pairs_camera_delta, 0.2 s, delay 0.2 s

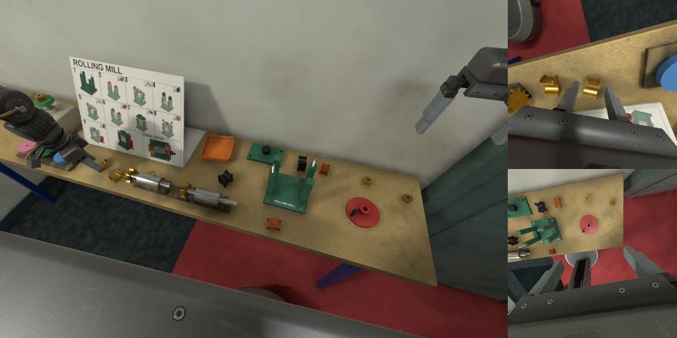R 349 -65 361, 0 59 81, 98 17 -12, 110. L -547 -21 737, 13 46 88, -72 -56 41, 47. Base. Head 12 54. Camera 1482, 0 -59 -81

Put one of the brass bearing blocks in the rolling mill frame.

R: position x=+0 y=+0 z=+0 | L: position x=+0 y=+7 z=+11 rotation rx=+0.1 ry=+0.0 rz=+0.0 | base forward=+0 left=+0 turn_left=+0.0
